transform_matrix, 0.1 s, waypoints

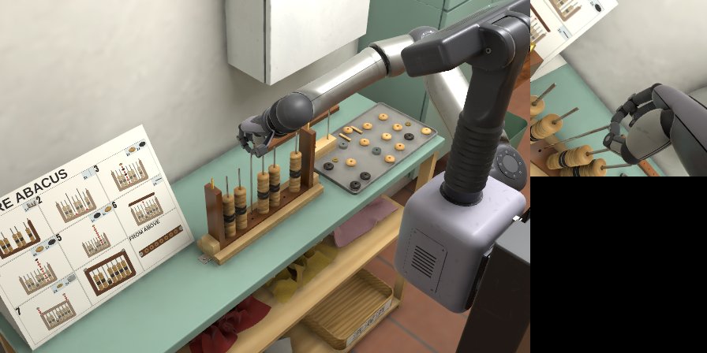R 514 44 222, 11 -2 -99, 99 1 10, 0, tips 14 32 91, 16 44 92, 6 38 52, -8 36 47. Base. Camera -266 753 1086, 54 -52 -66, -69 -72 0
matrix: -0.006 0.994 0.105 0.514 1.000 0.009 -0.022 0.044 -0.022 0.105 -0.994 0.222; gripper: 0.000; thumb: 0.014 0.032 0.091; index: 0.016 0.044 0.092; middle: 0.006 0.038 0.052; ring: -0.008 0.036 0.047
base: 0.000 0.000 0.000

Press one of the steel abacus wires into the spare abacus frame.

matrix: -0.006 0.995 0.103 0.514 1.000 0.009 -0.022 0.045 -0.023 0.103 -0.994 0.221; thumb: 0.016 0.043 0.085; index: 0.018 0.033 0.085; middle: 0.006 0.037 0.053; ring: -0.008 0.035 0.048
